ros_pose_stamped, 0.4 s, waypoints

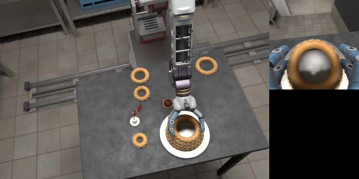R 902 -62 95, 74 -6 -68, -8 -100 0, 105, tips 19 -61 146, 18 61 147, -18 66 146, -18 -67 146. Camera 1222 -245 1075, -49 0 -87, 18 98 -10
pose: {position: {x: 0.9022, y: -0.0619, z: 0.0948}, orientation: {x: 0.914, y: -0.039, z: 0.403, w: 0.016}}
gripper: {position: 0.1050}
thumb: {thumb_x: 0.0185, thumb_y: -0.0605, thumb_z: 0.1463}
index: {index_x: 0.0184, index_y: 0.0605, index_z: 0.1469}
middle: {middle_x: -0.0184, middle_y: 0.0658, middle_z: 0.1455}
ring: {ring_x: -0.0184, ring_y: -0.0665, ring_z: 0.1456}

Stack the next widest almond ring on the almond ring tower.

pose: {position: {x: 0.9021, y: -0.0621, z: 0.0932}, orientation: {x: 0.914, y: -0.039, z: 0.403, w: 0.016}}
gripper: {position: 0.1143}
thumb: {thumb_x: 0.0185, thumb_y: -0.0671, thumb_z: 0.1468}
index: {index_x: 0.0184, index_y: 0.0666, index_z: 0.1464}
middle: {middle_x: -0.0184, middle_y: 0.0664, middle_z: 0.1470}
ring: {ring_x: -0.0184, ring_y: -0.0662, ring_z: 0.1470}
